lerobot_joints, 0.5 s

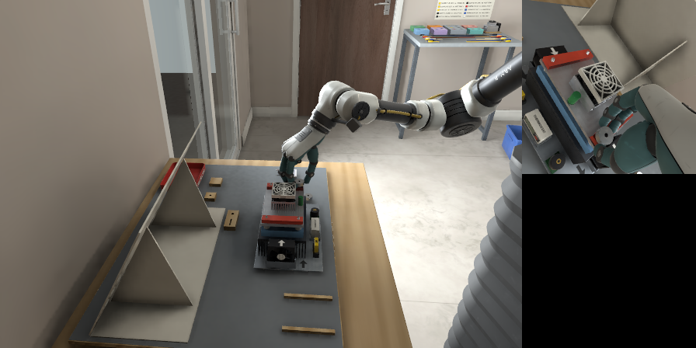R joints 4 38 105 41 -69 -2, 466 -383 952, 0 1 -100, 98 20 0, 22, tips 16 28 124, 24 65 125, 7 65 125, -10 41 56, -22 41 51. Torso joints 454. Base. Camera 703 396 1466, -15 -84 -52, -98 19 -2
{"j1.pos": 4.2, "j2.pos": 38.3, "j3.pos": 105.2, "j4.pos": 41.3, "j5.pos": -69.0, "j6.pos": -1.6, "grip.pos": 23, "thumb_x.pos": 15.7, "thumb_y.pos": 28.0, "thumb_z.pos": 124.3, "index_x.pos": 24.1, "index_y.pos": 64.7, "index_z.pos": 125.2, "middle_x.pos": 6.5, "middle_y.pos": 65.1, "middle_z.pos": 124.9, "ring_x.pos": -9.8, "ring_y.pos": 41.1, "ring_z.pos": 56.5, "little_x.pos": -22.1, "little_y.pos": 40.8, "little_z.pos": 51.2, "t1.pos": 453.9, "forward.pos": 0.0, "left.pos": 0.0, "turn_left.pos": 0.0}

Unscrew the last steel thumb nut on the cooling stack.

{"j1.pos": 11.0, "j2.pos": 14.8, "j3.pos": 101.0, "j4.pos": -12.2, "j5.pos": -86.7, "j6.pos": 46.3, "grip.pos": 24, "thumb_x.pos": 14.7, "thumb_y.pos": 27.6, "thumb_z.pos": 124.2, "index_x.pos": 24.1, "index_y.pos": 65.1, "index_z.pos": 125.2, "middle_x.pos": 6.5, "middle_y.pos": 65.5, "middle_z.pos": 124.9, "ring_x.pos": -9.8, "ring_y.pos": 39.9, "ring_z.pos": 62.2, "little_x.pos": -21.1, "little_y.pos": 39.8, "little_z.pos": 56.2, "t1.pos": 453.9, "forward.pos": 0.1, "left.pos": 0.0, "turn_left.pos": 0.0}
